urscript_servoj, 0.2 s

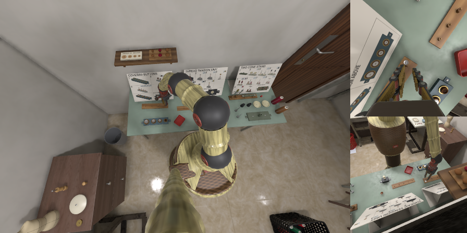R joints -18 36 69 44 1 32 79, 594 188 69, -1 1 -100, -88 -48 0, 22. Torso joints 413. Base. Camera 35 185 1128, 35 -6 -93, -17 -99 0
servoj([-0.3155, 0.6197, 1.2066, 0.7597, 0.0222, 0.5531, 1.3723])
rq_move(213)
set_torso([0.413])
set_base([0.000, 0.000, 0.0000])

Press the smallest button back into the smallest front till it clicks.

servoj([-0.2912, 0.6647, 1.1786, 0.7296, -0.0036, 0.5638, 1.3005])
set_base([0.000, 0.000, -0.0003])
